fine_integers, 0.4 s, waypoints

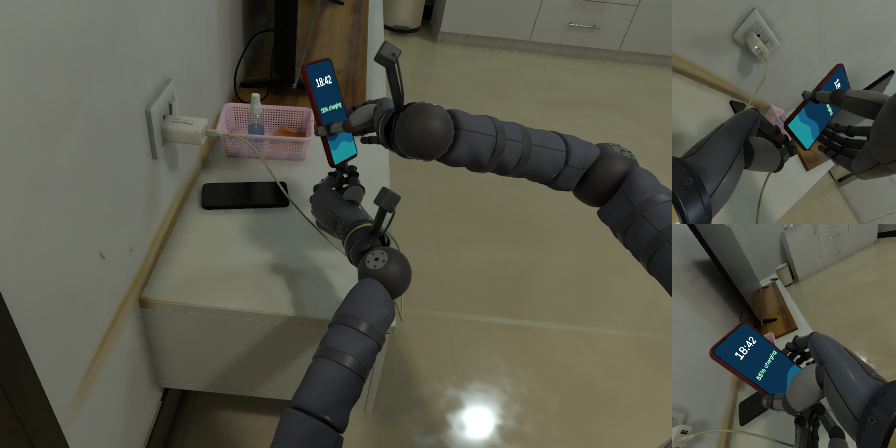R 696 -172 584, 81 28 -52, 30 -95 -5, 72, tips 21 4 125, 22 92 125, 5 91 125, -12 89 121, -28 87 109. L 661 -170 508, 54 -84 -2, -84 -54 -2, 0, tips 25 -43 123, 20 -56 127, 5 -44 122, -11 -42 118, -27 -49 109. Camera 156 360 983, 55 -56 -62, -66 -74 9
69619,-17206,58379,-25585,-3533,-14337,7180,2071,437,12463,2161,9169,12505,484,9064,12539,-1185,8875,12135,-2774,8651,10939,66071,-17020,50774,16305,-9144,16117,0,2472,-4335,12275,2027,-5606,12711,459,-4368,12192,-1081,-4190,11785,-2721,-4873,10945

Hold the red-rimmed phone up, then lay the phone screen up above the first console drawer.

69545,-17175,58111,-25673,-3471,-14105,5727,1515,6224,10661,2062,5565,12106,413,7148,12245,-1227,8095,12129,-2773,8656,10937,66034,-17019,51026,16215,-9082,16173,0,2406,-8896,8799,1777,-2069,10799,575,-3589,11652,-1158,-4135,11842,-2724,-4839,10872
